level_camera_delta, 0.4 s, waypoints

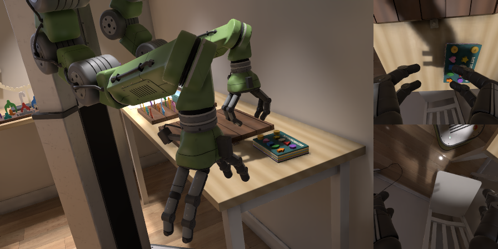R -10 334 503, 0 100 0, 59 0 81, 126, tips 19 -94 133, 18 94 134, -18 95 134, -18 -94 134. L 132 359 960, 3 100 -9, 95 0 30, 59, tips 18 38 139, 18 -37 139, -18 -38 139, -18 37 139. Base. Camera 454, -5 34 94, 99 16 0

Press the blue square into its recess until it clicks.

R499500500500500500500t500500500i500500500m500499500r500500500 L434500452500500500501t500500500i500500500m500500500r500500500 B500500500
